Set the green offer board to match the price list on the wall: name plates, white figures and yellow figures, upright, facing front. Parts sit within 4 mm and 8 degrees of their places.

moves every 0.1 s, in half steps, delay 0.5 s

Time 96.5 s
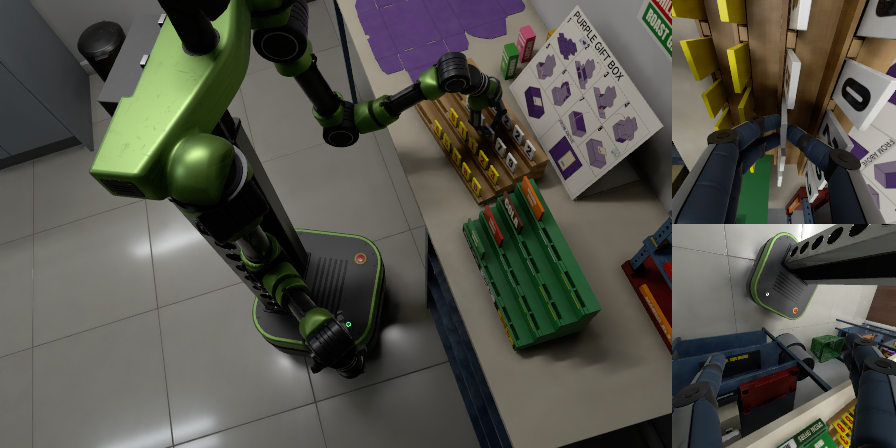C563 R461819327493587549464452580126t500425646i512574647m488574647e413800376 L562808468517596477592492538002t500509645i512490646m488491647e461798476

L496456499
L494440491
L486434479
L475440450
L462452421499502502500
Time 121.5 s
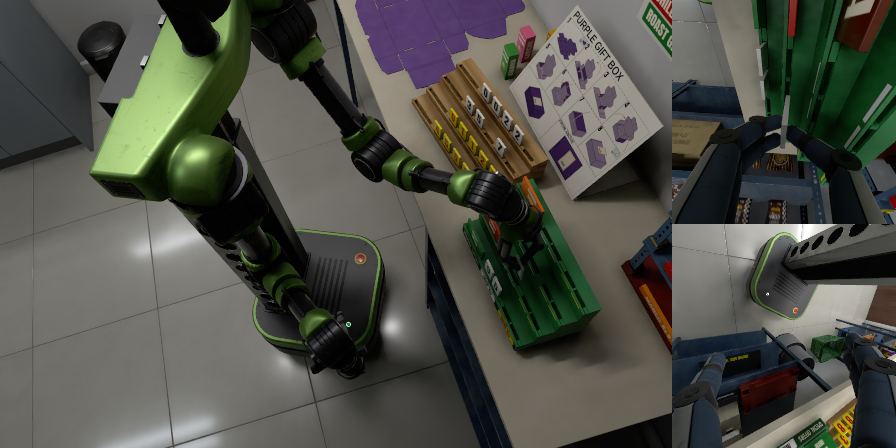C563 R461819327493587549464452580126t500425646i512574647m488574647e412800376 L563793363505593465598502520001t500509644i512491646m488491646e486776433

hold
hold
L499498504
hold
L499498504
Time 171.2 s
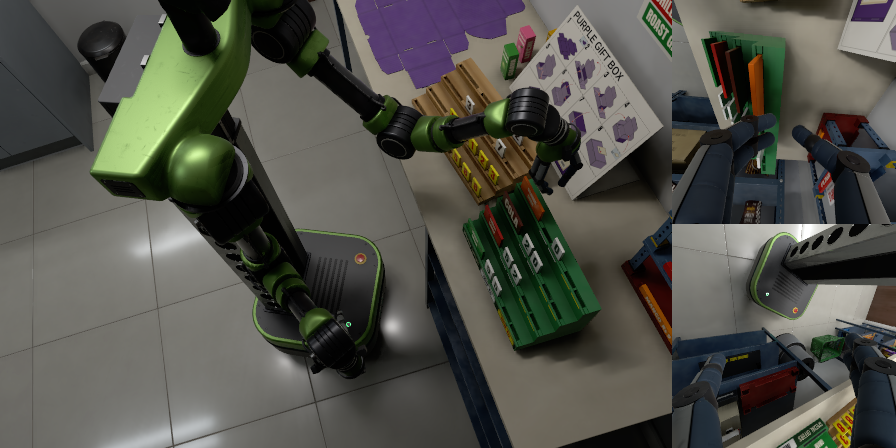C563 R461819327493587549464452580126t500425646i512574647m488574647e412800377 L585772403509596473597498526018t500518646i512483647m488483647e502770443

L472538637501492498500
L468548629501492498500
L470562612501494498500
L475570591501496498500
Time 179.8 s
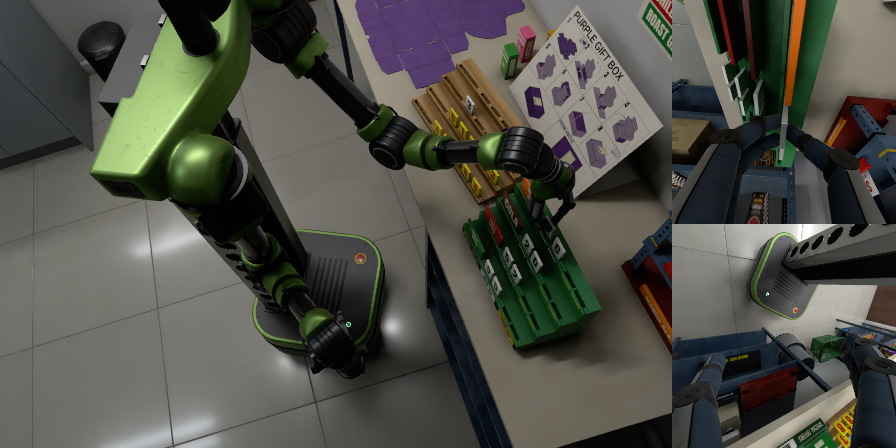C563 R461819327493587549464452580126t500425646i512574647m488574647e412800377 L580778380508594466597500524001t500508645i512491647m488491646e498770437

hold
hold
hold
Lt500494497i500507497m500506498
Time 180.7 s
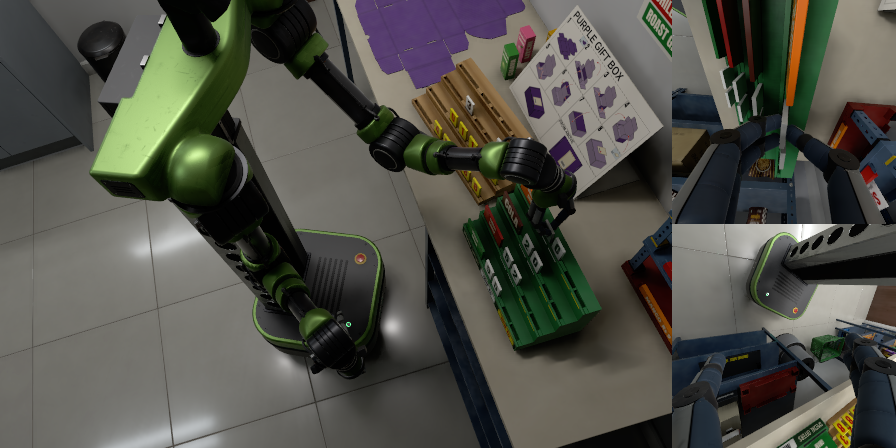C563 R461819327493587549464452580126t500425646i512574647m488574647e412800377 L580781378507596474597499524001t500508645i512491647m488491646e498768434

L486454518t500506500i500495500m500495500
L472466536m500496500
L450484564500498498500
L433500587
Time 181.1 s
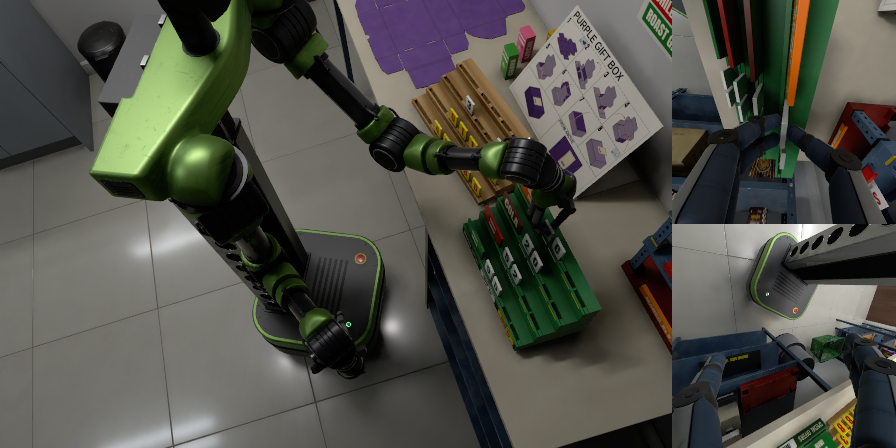C563 R461819327493587549464452580126t500425646i512574647m488574647e412800376 L580780379507596474597499524005t500511645i512489647m488489647e498768434

L421512604500496498500t500501500
L421520612500496500500
L424526618500494500500
L431530620502494500500
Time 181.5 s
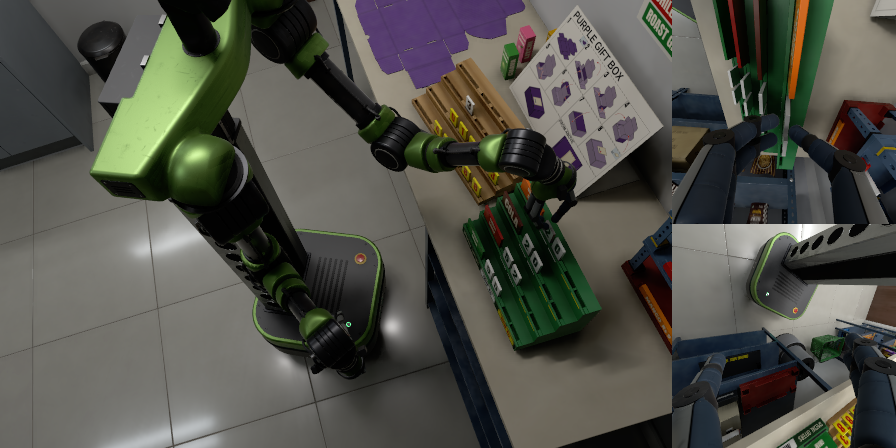C563 R461819327493587549464452580126t500425646i512574647m488574647e412800377 L579774380507596474597499524011t500514645i512486647m488486646e499767434

L438534624501494498500
L443536627501494498500
L450538630501494498500
L454538629501494498500
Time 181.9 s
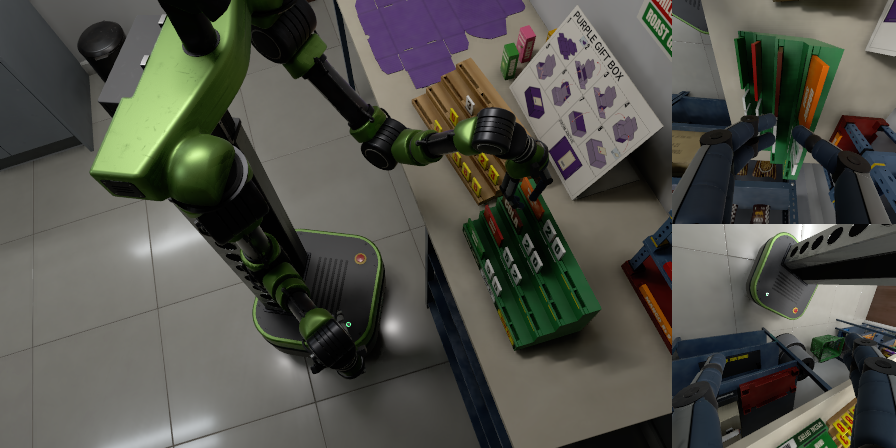C563 R461819327493587549464452580126t500425646i512574647m488574647e412800377 L567775396509596474596498526017t500518645i512483647m488483646e491778442

L460538629501494498500
L462540629501494498500
L464540630501494498500
L466542630
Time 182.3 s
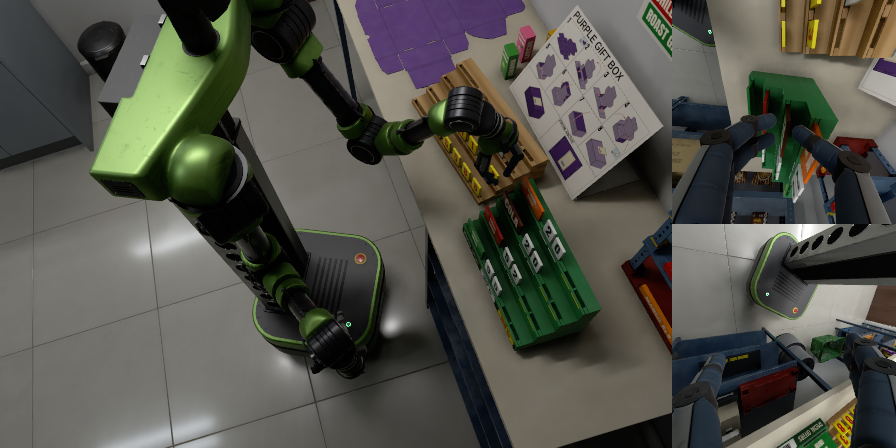C563 R461819327493587549464452580126t500425646i512574647m488574647e412800376 L557780417512596474595496529018t500518645i512483647m488483646e480789455

L469542631501494498500
L471544631
L468544629501494498500
L470544627
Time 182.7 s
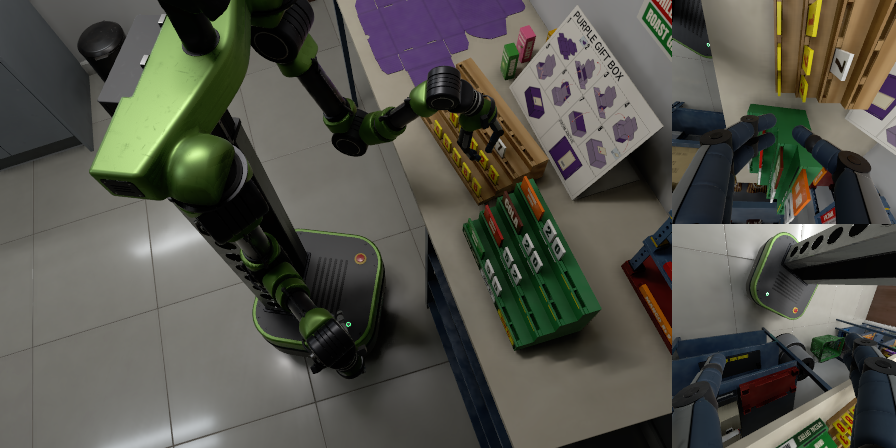C563 R461819327493587549464452580126t500425646i512574647m488574647e413800376 L551786436514596475594495532018t500518645i512483647m488483646e469796466

L470544619503496497500
L475542607
L479538583502498500500
L484532562
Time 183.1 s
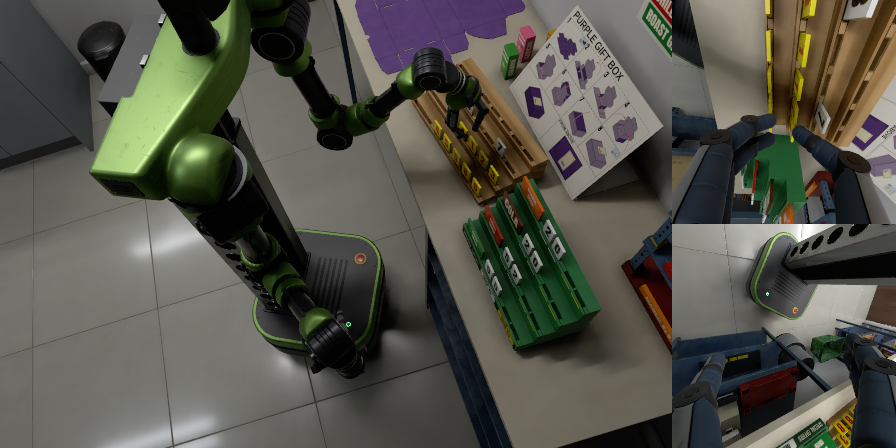C563 R461819327493587549464452580126t500425646i512574647m488574647e413800376 L546794460516596476593494536018t500518645i512483647m488483646e456799475

L490520535
hold
hold
hold
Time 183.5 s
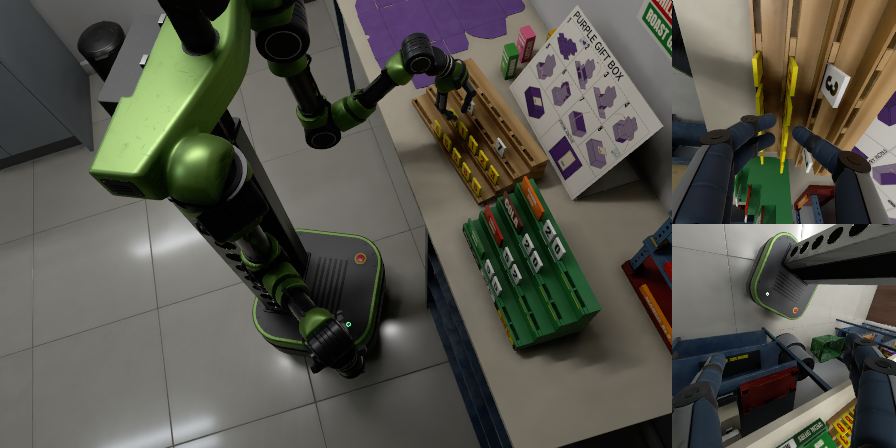C563 R461819328493587549464452580126t500425646i512574647m488574647e413800376 L541802481518596477592492537018t500518645i512483647m488483646e446800477

hold
hold
L498498499
hold
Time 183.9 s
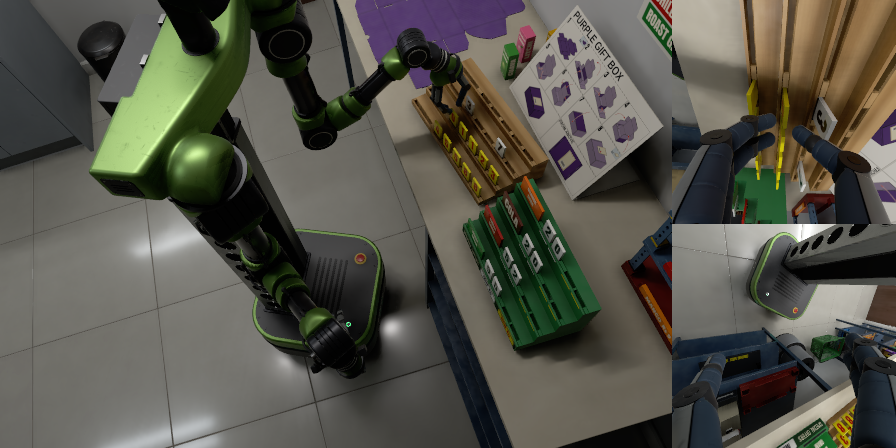C563 R461819328493587549464452580126t500425646i512574647m488574647e413800376 L540806489517596477592493538018t500518645i512483647m488483646e443800477

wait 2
L500518498
L501534498
L501546498
L500540500
L498528500
hold
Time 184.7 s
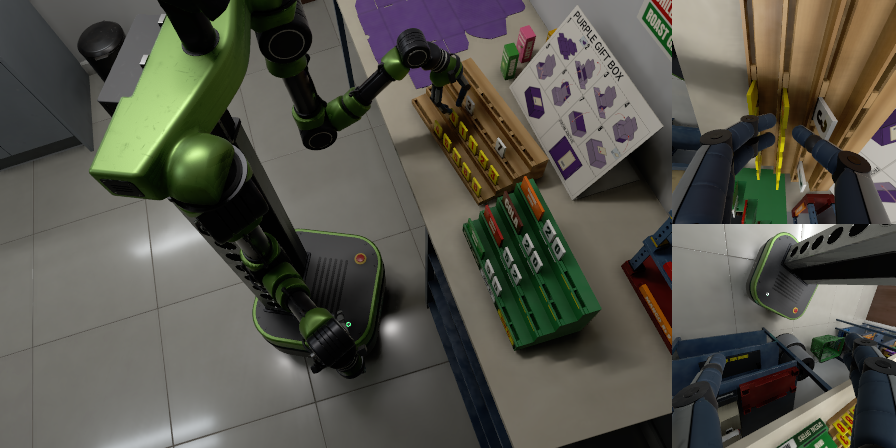C563 R461819327493587549464452580126t500425646i512574647m488574647e413800376 L540806489517596477592492538018t500518645i512483647m488483646e443800477

hold
Lt500496500i500505500m500504500
Lt500495500i500506500m500505500
L498500500t500495500
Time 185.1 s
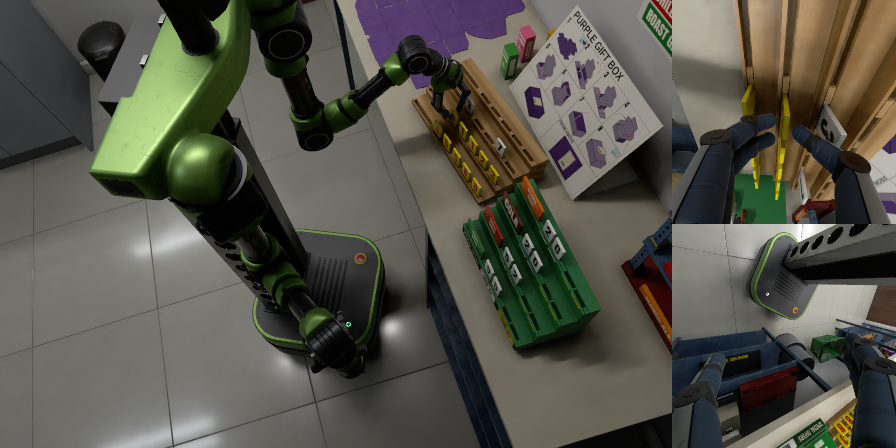C563 R461819327493587549464452580126t500425646i512574647m488574647e413800376 L540811488517596477592493538018t500518645i512483647m488483646e440800476

Lt500495500i500506500m500505500
Lt500495500i500506500m500505500
Lt500495500i500506500m500505500
Lt500499500i500502499m500501500
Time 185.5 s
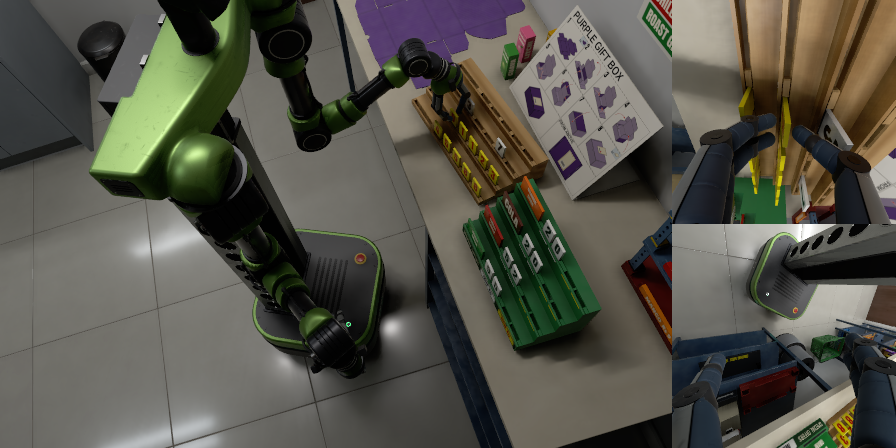C563 R461819327493587549464452580126t500425646i512574647m488574647e413800376 L540814488517596477592492538016t500517645i512484647m488484646e439800476

Lt500494497i500505497m500504498
Lt500489494i500509495m500507496
Lt500485493i500512495m500510495
Lt500487493
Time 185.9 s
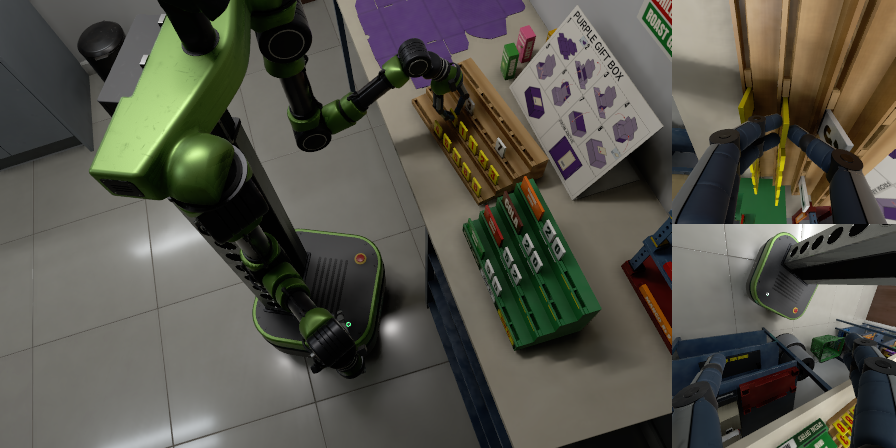C563 R461819327493587549464452580126t500425646i512574647m488574647e413800376 L540814488517596477592492538004t500511646i512490647m488490647e439800476

Lt500487494m500510496
hold
Li500512495
L498494500
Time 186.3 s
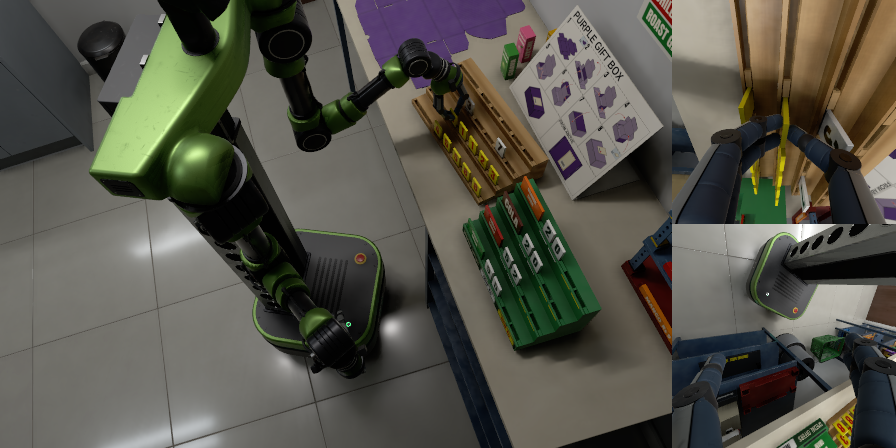C563 R461819327493587549464452580126t500425646i512574647m488574647e413800376 L540814488517596477592492538002t500510645i512492647m488491646e439800476

L498476500
L498450499
L496416491
L493394479500502500500
L492390450
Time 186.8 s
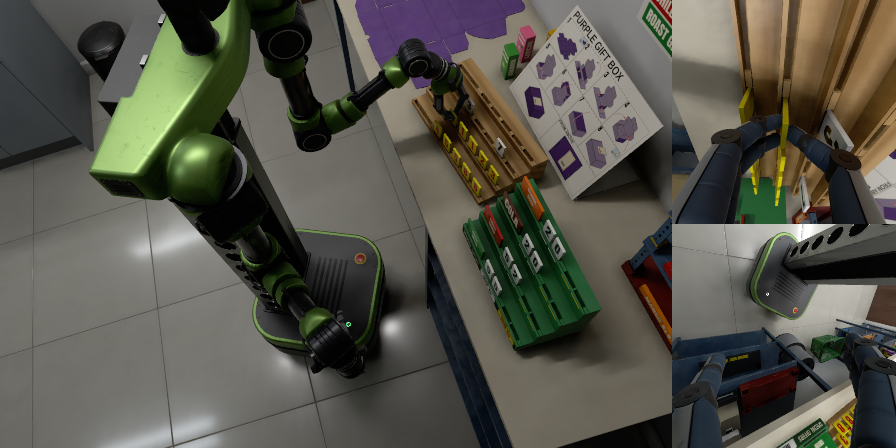C563 R461819327493587549464452580126t500425646i512574647m488574647e413800376 L540814488517596477592492538001t500509645i512491647m488491646e439800476

L489402422498502500500
L490432393497504503500
L488460375
L492486366497504503500
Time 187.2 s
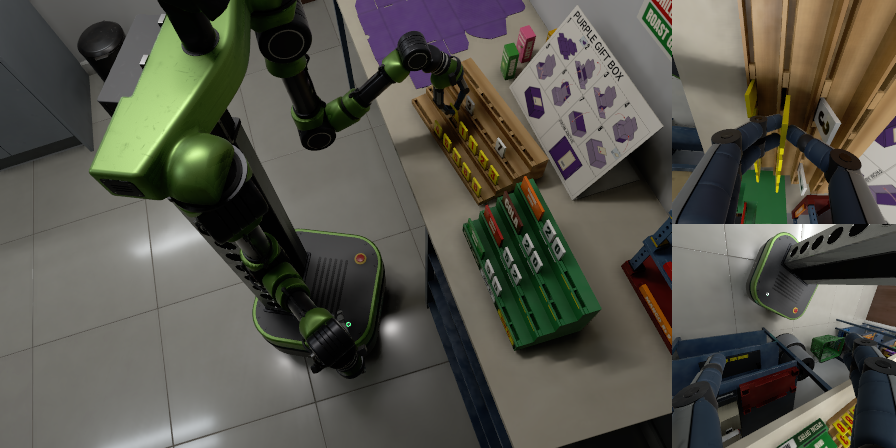C563 R461819327493587549464452580126t500425646i512574647m488574647e413800376 L540805488517596477592492538001t500509645i512492647m488491646e443800477

L495500361496504501500
L499508362496504501500
L505508363496504501500
L510508364496506501500
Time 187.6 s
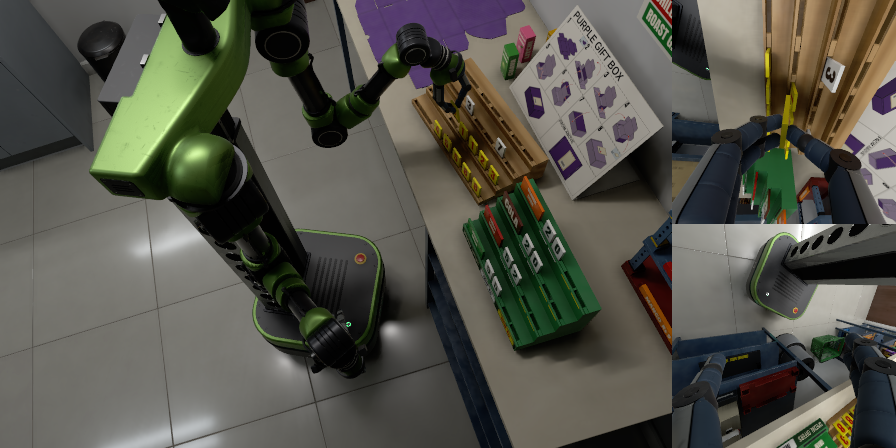C563 R461819328493587549464452580126t500425646i512574647m488574647e413800376 L539790474516596476593493536001t500509645i512492647m488491646e452800477

L514506363494506501500
L518506364494506501500
L520506363
L522506365496504501500
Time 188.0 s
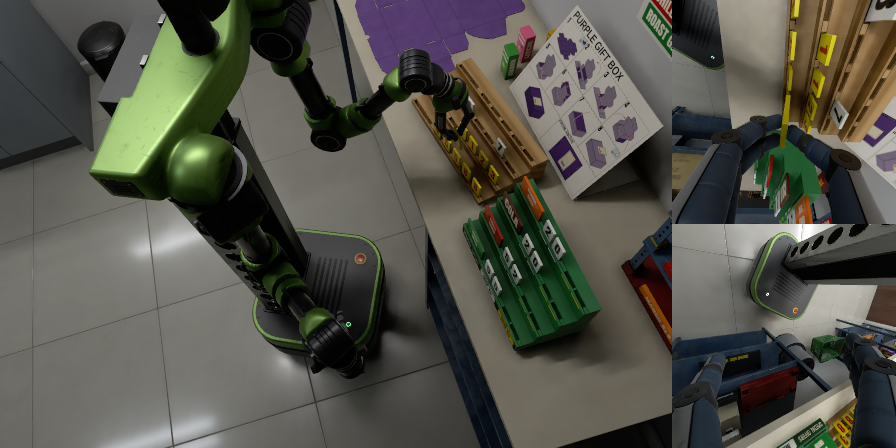C563 R461819327493587549464452580126t500425646i512574647m488574647e413800376 L538790451515596475594494535001t500509645i512492647m488491646e454799474

L522506365496506501500
L525504366494506501500
L527504366494506501500
L529502367494504501500
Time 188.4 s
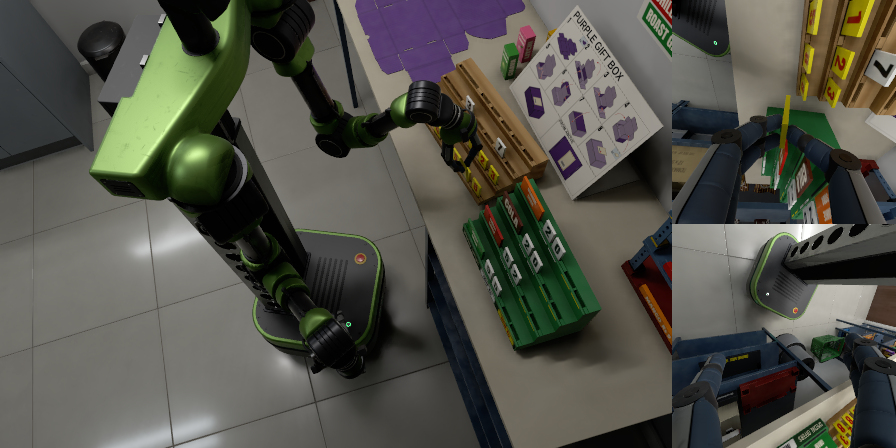C563 R461819327493587549464452580126t500425646i512574647m488574647e413800376 L540792428513595472595496532001t500509645i512492647m488491646e459798468

L529502367496504501500
L529502367496504501500
L529504367496504501500
L529504367496504501500
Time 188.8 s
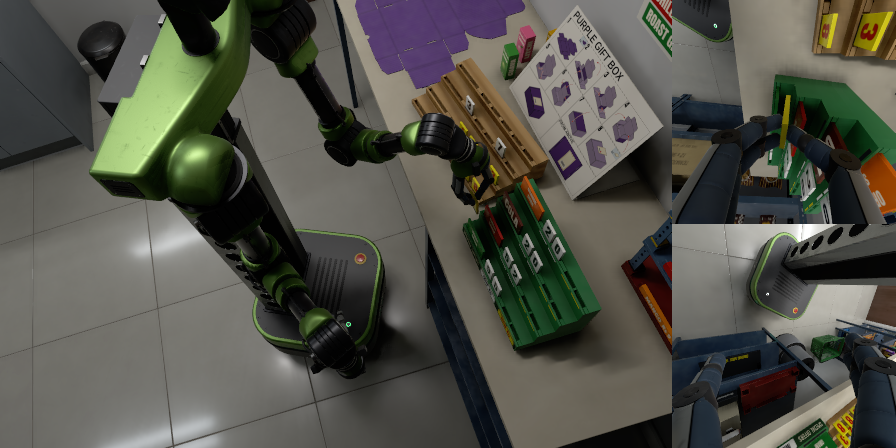C563 R461819327493587549464452580126t500425646i512574647m488574647e413800376 L544793405511595470596498529001t500509645i512492647m488491646e466795458

L531504367496504501500
L531502369496504501500
L531504369496504501500
L530510371496504501500t500489495i500512494
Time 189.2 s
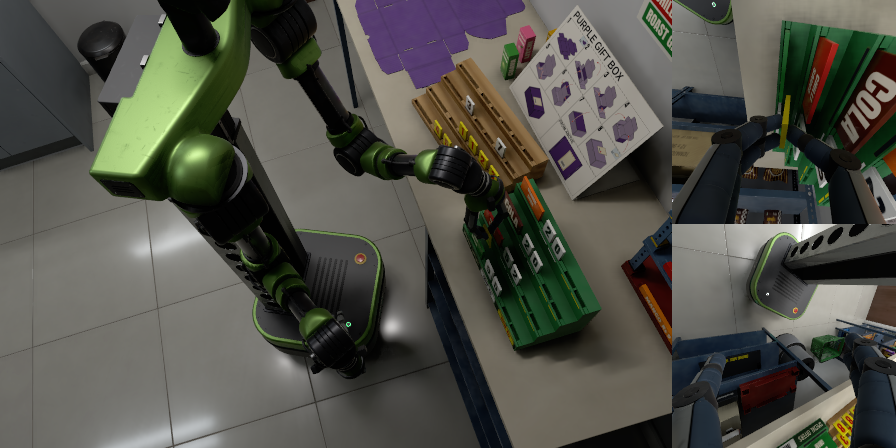C563 R461819327493587549464452580126t500425646i512574647m488574647e412800376 L549794382510594468596499527001t500509645i512492647m488491646e473789446

L529520373
L525540391496502501500
L520556413
L514562447
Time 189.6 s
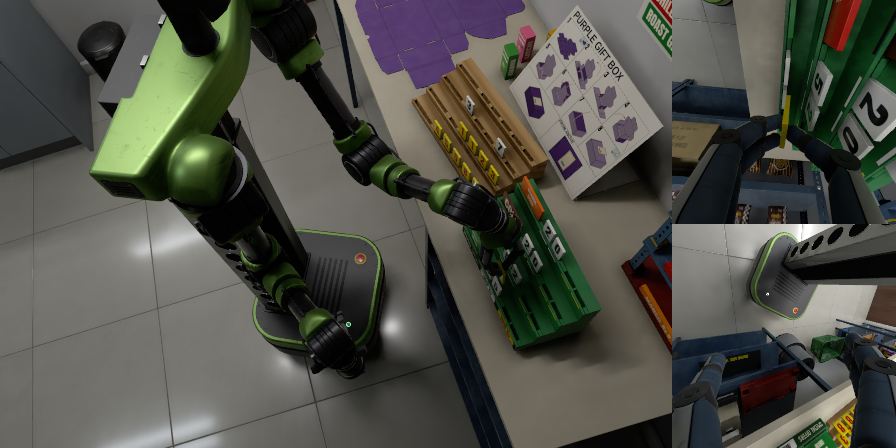C563 R461819327493587549464452580126t500425646i512574647m488574647e412800376 L554795359508594467597501524001t500509645i512492647m488491646e480780433

L508554473
L502536493
hold
hold
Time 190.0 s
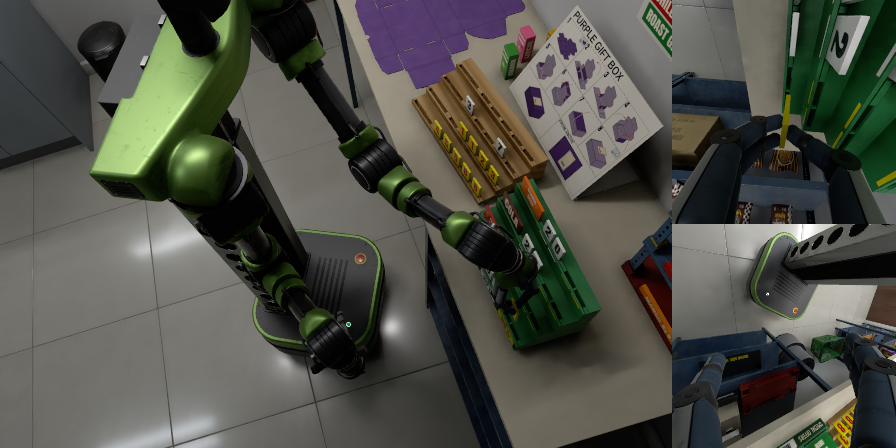C563 R461819327493587549464452580126t500425646i512574647m488574647e412800377 L558799338506594466597502523001t500509645i512492646m488491646e485768420

L499500502500500498500
L499498502
hold
L499504502498498500500
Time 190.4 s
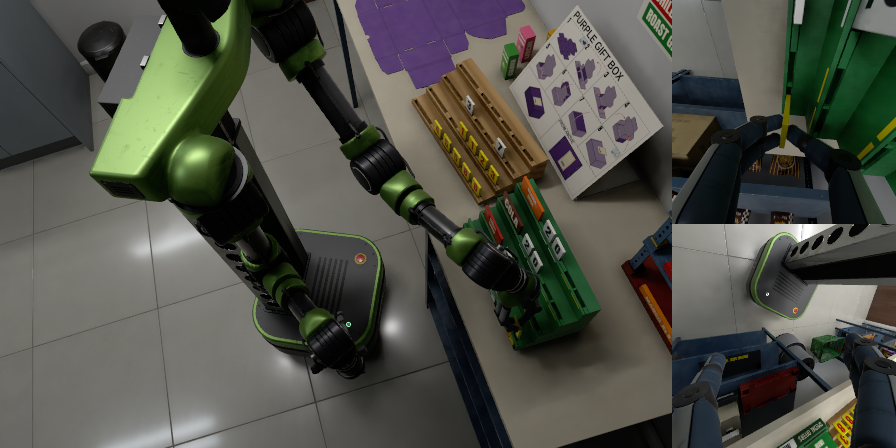C563 R461819327493587549464452580126t500425646i512574647m488574647e412800377 L560808332506594465597502523001t500509645i512492646m488491646e487763416

L500516502496494501500
L499522504496492501500
L498522509
L496516509500496500500
